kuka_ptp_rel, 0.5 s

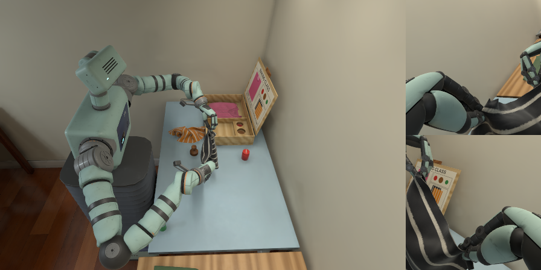R joints 35 71 -27 126 81 -40 54, 466 -150 262, 8 63 -77, 89 30 34, 0, tips 11 36 105, 20 38 104, 2 39 106. L joints 64 51 -40 120 79 -63 65, 477 11 325, 6 -50 -86, -77 52 -36, 0, tips 13 -38 103, 17 -47 105, 4 -40 104. Torso joints 258. Base. Camera 411 -762 1042, 3 72 -70, 100 -3 2

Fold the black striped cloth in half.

R: PTP_REL {A1 0.70, A2 3.43, A3 2.68, A4 4.58, A5 -9.61, A6 -7.42, A7 8.85}
L: PTP_REL {A1 -1.24, A2 -3.62, A3 -3.62, A4 5.72, A5 -15.99, A6 -11.07, A7 17.54}
